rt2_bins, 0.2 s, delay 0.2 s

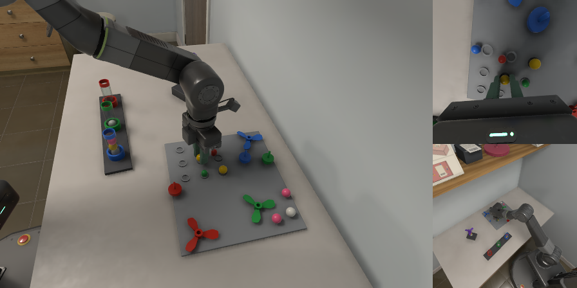R 635 230 27, -1 0 -100, 59 -81 0, 21. Base. Camera 670 -244 573, 1 69 -72, 100 4 5

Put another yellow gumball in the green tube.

0 101 138 147 128 128 128 216 128 128 128
